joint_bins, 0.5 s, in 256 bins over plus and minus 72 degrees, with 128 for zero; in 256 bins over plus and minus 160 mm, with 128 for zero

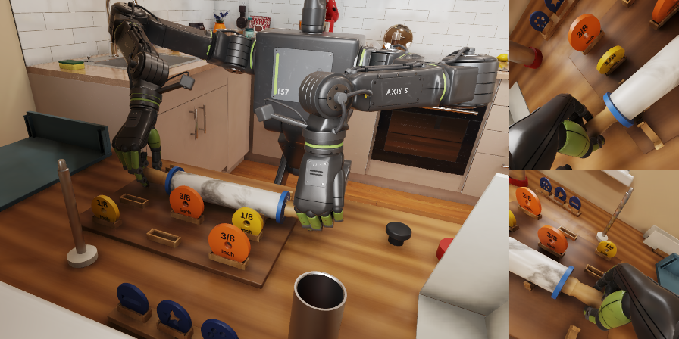R joints 115 50 -121 107 77 -49 68, 525 -192 37, -8 19 -98, 100 0 -8, 9, tips 16 33 124, 15 71 126, 6 43 74, -10 40 66, -21 39 60. L joints 98 29 -97 79 90 -89 45, 519 161 34, -53 13 -84, -85 -1 53, 5, tips 15 -35 125, 15 -65 126, 7 -44 73, -10 -40 66, -22 -40 60. Torso joints 327. Camera 1047 240 378, -84 -32 -44, -38 93 4

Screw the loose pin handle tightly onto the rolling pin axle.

128 128 128 128 128 128 128 0 130 146 120 131 107 121 128 128 126 128 128 126 128 128 126 128 128 128 128 128 128 128 0 131 107 116 132 150 117 128 127 122 128 128 124 128 128 125 128
